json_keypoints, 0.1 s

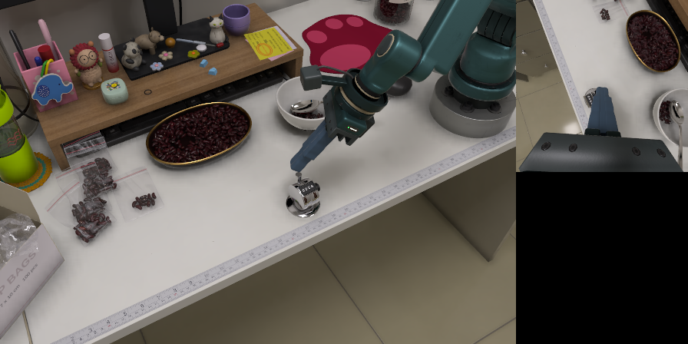R 400 17 87, 45 -23 -86, -46 -89 0, 0. Camera 695 451 670, -30 -58 -76, -88 47 -2
{"arm": {"points": [346.5, 44.6, 190.6, 404.7, 26.0, 86.8, 395.4, 8.2, 86.7]}}

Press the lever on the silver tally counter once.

{"arm": {"points": [345.0, 44.3, 173.5, 403.1, 25.7, 69.7, 393.8, 8.0, 69.6]}}
